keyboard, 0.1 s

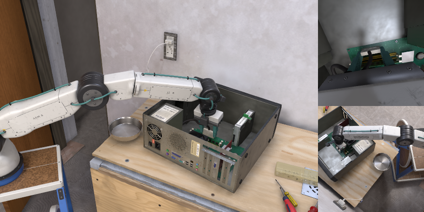R 218 807 1048, 12 98 14, 82 -1 -58, 51. Camera 1725, 0 54 84, 100 0 0

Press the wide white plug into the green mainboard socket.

> a1 w1 l1 x10
